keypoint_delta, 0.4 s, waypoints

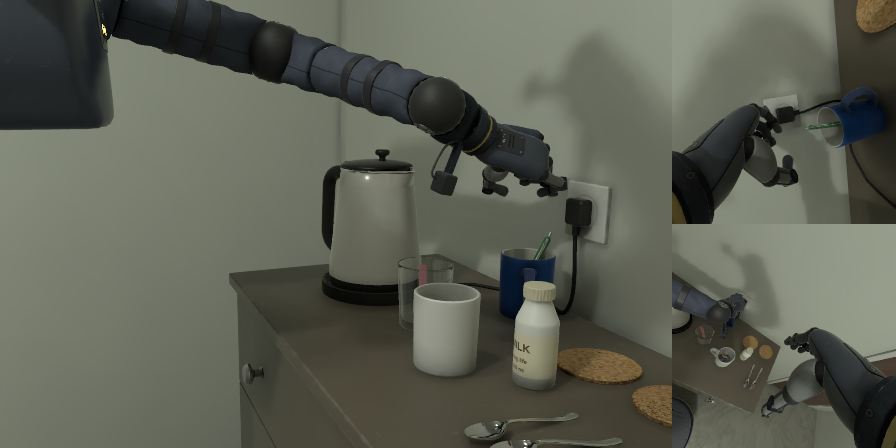R 61 -184 622, 0 100 0, 93 0 36, 96, tips 15 -12 123, 21 106 124, 4 106 125, -13 107 122, -28 104 102. L 278 143 952, 26 62 74, -94 1 33, 24, tips 16 -20 107, 16 -74 108, 6 -43 74, -10 -40 66, -22 -39 59. Camera 1277, 0 19 98, 100 0 0

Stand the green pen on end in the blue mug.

R500500500 L489440523492511494501511491t500503500i500498500m500500500r500500500l500500500
